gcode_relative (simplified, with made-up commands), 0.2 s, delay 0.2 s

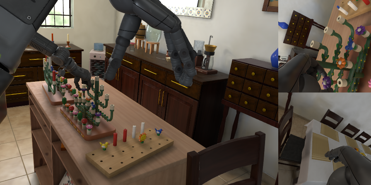R 438 -319 535, 0 0 -100, 100 0 0, 96, tips 15 -12 123, 21 106 124, 4 106 125, -13 107 122, -28 104 102. L 307 581 191, 3 38 -92, -100 8 0, 16, tips 15 -25 125, 15 -67 125, 7 -45 62, -10 -43 56, -22 -42 51. Base. Camera 352 -688 637, 19 92 -34, 98 -17 8

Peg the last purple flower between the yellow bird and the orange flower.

T1 G91 G1 X-0.4 Y-0.5 Z0.0
T2 G91 G1 X0.6 Y0.4 Z-0.1 A0.0 B0.0 C0.0 S0.5
